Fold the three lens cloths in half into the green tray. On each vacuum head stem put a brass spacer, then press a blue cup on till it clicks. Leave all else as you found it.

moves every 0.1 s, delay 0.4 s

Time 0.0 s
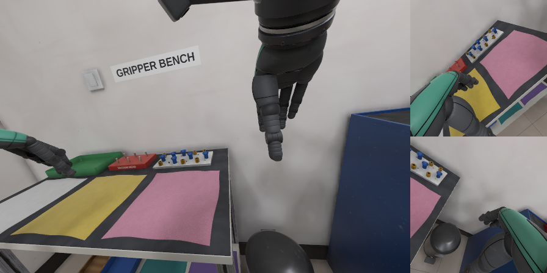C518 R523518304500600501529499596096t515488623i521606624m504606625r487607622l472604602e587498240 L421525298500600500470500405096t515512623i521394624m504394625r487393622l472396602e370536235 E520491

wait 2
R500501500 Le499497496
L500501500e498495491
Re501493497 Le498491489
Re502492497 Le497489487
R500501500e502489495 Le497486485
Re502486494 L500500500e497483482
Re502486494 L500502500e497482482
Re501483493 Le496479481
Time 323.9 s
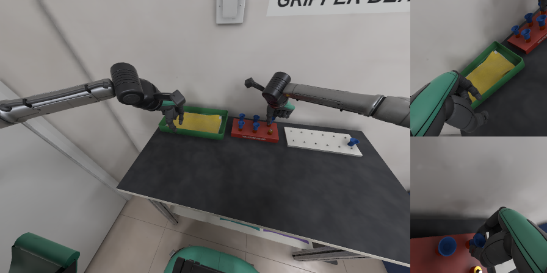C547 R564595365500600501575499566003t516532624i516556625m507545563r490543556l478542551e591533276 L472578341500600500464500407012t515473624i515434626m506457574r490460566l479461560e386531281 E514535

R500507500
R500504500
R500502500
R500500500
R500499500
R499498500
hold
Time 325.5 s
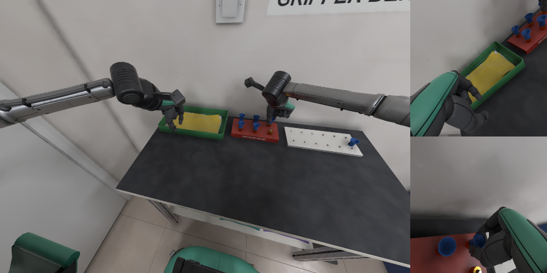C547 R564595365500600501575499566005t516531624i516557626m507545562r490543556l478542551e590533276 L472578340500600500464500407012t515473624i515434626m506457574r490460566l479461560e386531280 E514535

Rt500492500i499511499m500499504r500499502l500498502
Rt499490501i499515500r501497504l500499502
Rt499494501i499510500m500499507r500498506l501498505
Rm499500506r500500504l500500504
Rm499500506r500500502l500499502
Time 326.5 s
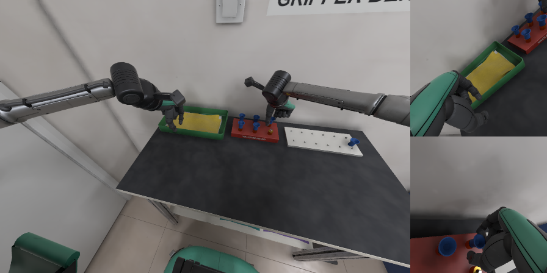C547 R564594365500600500575500566022t515521624i515573625m506543572r490541563l478540556e591532276 L472578341500600500464500407012t515473624i515434626m506457574r490460566l479461560e386531280 E514535

Rl500500501
Rl500499501
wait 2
R500498500
R500496500
R500492500
R500488499
R500485499
R500482500
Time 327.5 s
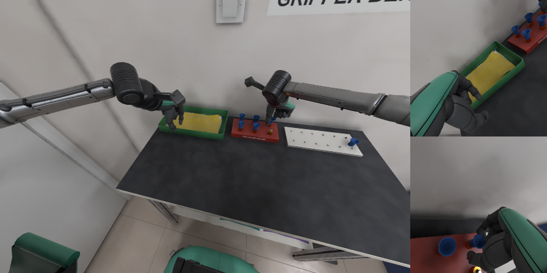C547 R564594365500600500575500566022t515521624i515573625m507543574r490540566l478539559e591532276 L472578341500600500464500407012t515473624i515434626m506457574r490460566l479461560e386531280 E514535

R500484500
hold
hold
R500500500
hold
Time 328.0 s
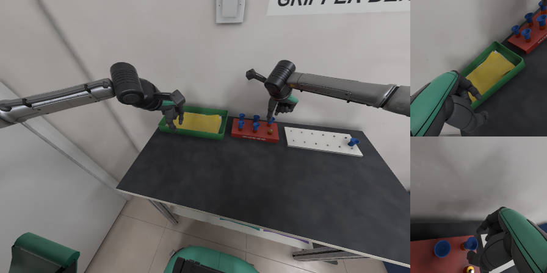C547 R564587365500600501575499566022t515521624i515573625m507543574r490540566l478539559e591530275 L472578341500600500464500407012t515473624i515434626m506457574r490460566l479461560e386531280 E514535

R504499499t500503500i501498500
R510499496500501500500t500509499i501492499m500500499r500500499l500501499
R516499493500502500500t500503500i500497500m500500501r500499500l501500500e509496495
R519498492500503500500t499498500i499502500
R520498492r500500501l500500501
R523498491500502500500t500497500
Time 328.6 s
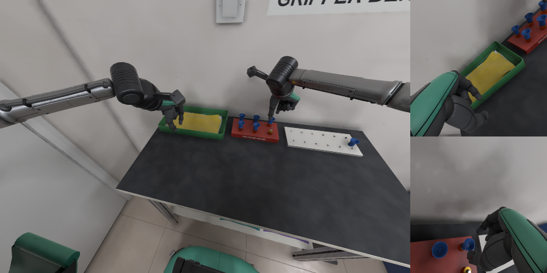C547 R565586364500600500575500566021t515521624i515572625m507543574r490540566l478539559e592529275 L472578341500600500464500407012t515473624i515434626m506457574r490460566l479461560e386531280 E514535

R526498489499503500500
R529498488499504500500
R533499487500504500500
R536500486500504500500
R539500484500504500500
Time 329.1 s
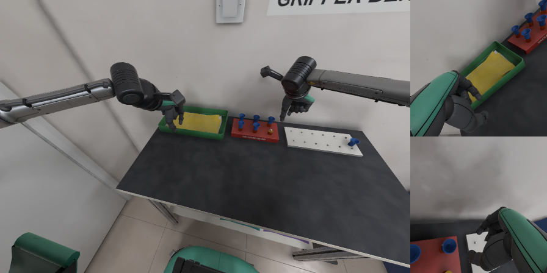C547 R576585360500600501578499563020t515522624i515572625m507543574r490540566l478539560e598527270 L472578341500600500464500407012t515473624i515434626m506457574r490460566l479461560e386531280 E514535

R541500483500505500500
R543501483500505500500
R543502483499505500500
R542502483499505500500
R540502484500504500500
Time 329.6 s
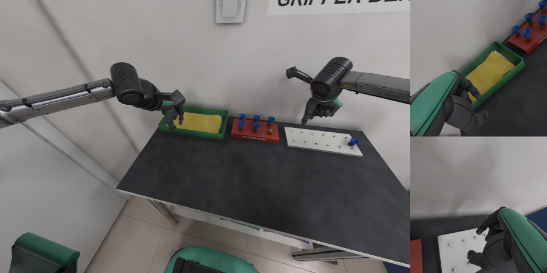C547 R594585353500600500582500557021t515522624i515572625m507543574r490540566l478539560e608527262 L472578341500600500464500407012t515473624i515434626m506457574r490460566l479461560e386531280 E514535

R536502485500503500500
R532503487500503499500
R528503489
R524504491500501500500
R520505492
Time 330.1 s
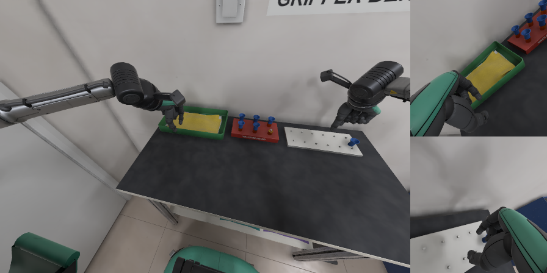C547 R616586345500600500587500550021t515522624i515572625m507543574r490540566l478539560e616528250 L472578341500600500464500407012t515473624i515434626m506457574r490460566l479461560e386531280 E514535

R516508493
R514511494
R512514495
R509512496
hold
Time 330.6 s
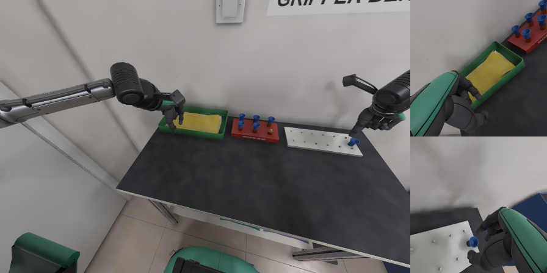C547 R629588340500600500588500548021t515522624i515572625m507543574r490540566l478539560e620529244 L472578341500600500464500407012t515473624i515434626m506457574r490460566l479461560e386531280 E514535

hold
hold
hold
R500502500
R500504501
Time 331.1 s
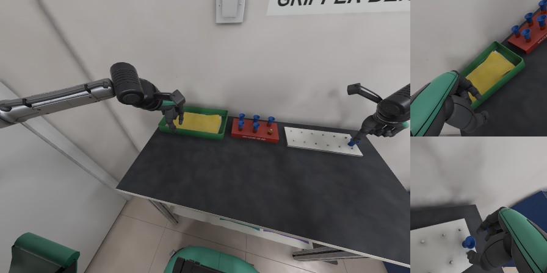C547 R634593338500600500588500547021t515522624i515572625m507543574r490540566l478539560e621531241 L472578341500600500464500407012t515473624i515434626m506457574r490460566l479461560e386531280 E514535

R500507501
R500508500e499499502
R500509499
R500509500
R500511500
R500509500
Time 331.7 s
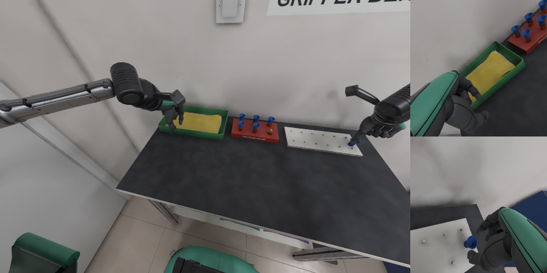C547 R634596338500600500588500547021t515522624i515572625m507543574r490540566l478539560e621532242 L472578341500600500464500407012t515473624i515434626m506457574r490460566l479461560e386531280 E514535

R500507500
R500505500
hold
hold
Rt500503500i500498500
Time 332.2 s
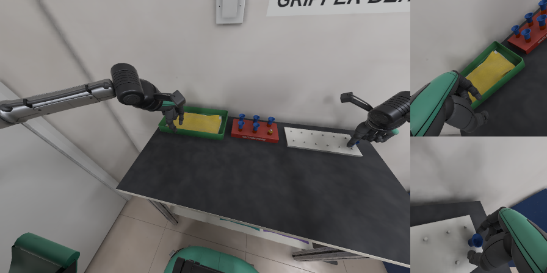C547 R634600338500600500588500547021t515522624i515572625m507543574r490540566l478539560e620533243 L472578341500600500464500407012t515473624i515434626m506457574r490460566l479461560e386531281 E514535

R500500499t500505500i500496500
Rt500505500
Rt500504500i500496500
Rt500504500i500496500
Rt500504500i500496500
Rt500504500i500496500
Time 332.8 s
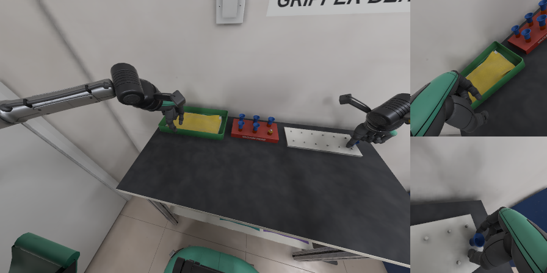C547 R634602338500600500588500547016t515525624i515569625m507543574r490540566l478539560e620533243 L472578341500600500464500407012t515473624i515434626m506457574r490460566l479461560e386531281 E514535

Rt500504500i501496500
Rt500504500i501496500
Rt499504500i500496500
Rt500502499i500498499
Rt501505498i501494498m500500498r500500498l501500498
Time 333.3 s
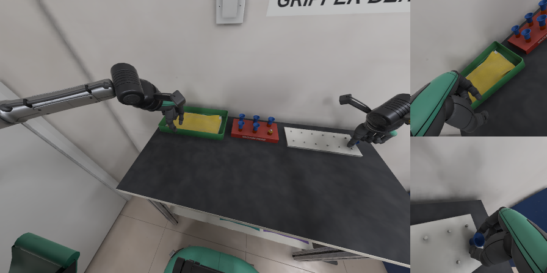C547 R634602338500600500588500547007t515531624i515564625m507543574r490540566l478539560e620533243 L472578341500600500464500407012t515473624i515434626m506457574r490460566l479461560e386531281 E514535

Rt501510497i501490497m500500497r500500497l501500497
Rt501510497i501490497m500500497r500500497
Rt501510497m500500497r500500497l501500497
Rt501510497i502490497m500500497r500500497
Rm500500497r500500497l500500498
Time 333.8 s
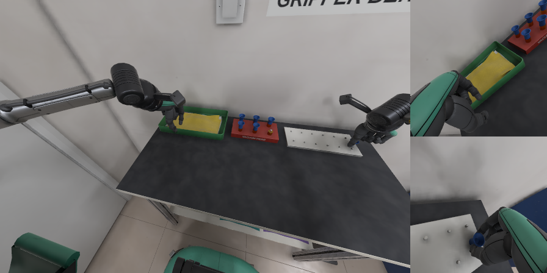C547 R634602338500600500588500547004t515534624i516562625m507543573r490540565l479539559e620533243 L472578341500600500464500407012t515473624i515434626m506457574r490460566l479461560e386531281 E514535

Rm500500497r500500497l500500498
hold
Ri501491497m500500497r500501497l500501498
hold
R500498500m500500497l500501498
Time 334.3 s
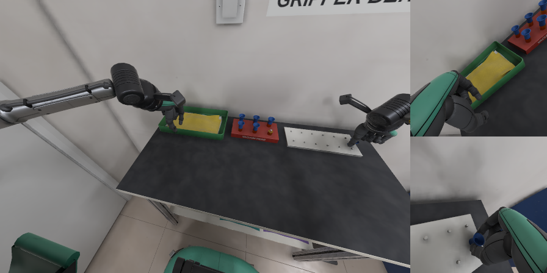C547 R634602338500600500588500547002t515535624i516560625m507543569r490540561l479539555e620533243 L472578341500600500464500407012t515473624i515434626m506457574r490460566l479461560e386531281 E514535

R500493500
R500487500m500501498r500501499l500501499
R500484500
R499484500
R498484500r499501499
R496484501
